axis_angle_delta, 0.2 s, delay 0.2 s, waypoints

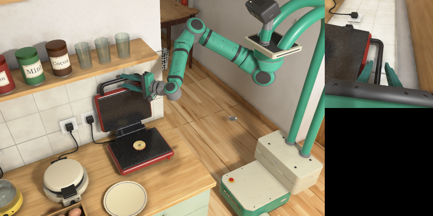R 757 -249 368, 57 -82 -7, 0 -8 100, 44. Camera 1157 1009 1225, -34 -70 -62, -89 45 -3

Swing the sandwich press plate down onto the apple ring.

position: 1.3 -1.8 -0.1; rotation: 0.54 -0.27 0.80 0.2; gripper: 4.1
